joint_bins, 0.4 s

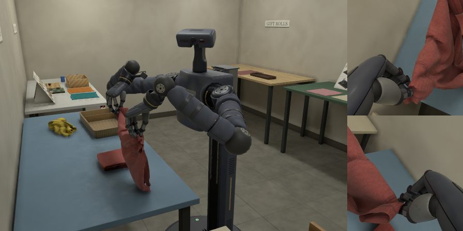R joints 83 35 -57 127 -116 100 -119, 457 -74 329, 6 2 -100, 94 33 7, 0, tips 14 34 125, 22 49 125, 2 51 127, -12 47 122, -28 49 110. L joints 65 59 -34 112 93 -86 -5, 489 235 326, 4 -4 -100, -62 78 -6, 0, tips 15 -37 125, 22 -53 126, 3 -51 127, -13 -47 122, -28 -49 109. Torso joints 695. Base. Camera 905 1227 724, -48 -83 -30, -87 50 -1

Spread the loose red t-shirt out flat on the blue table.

189 132 118 135 182 129 158 0 128 128 128 128 128 128 128 128 128 128 128 128 128 128 128 149 141 143 142 157 110 148 0 128 128 128 128 128 128 128 128 128 128 128 128 128 128 128 127 128 128 128
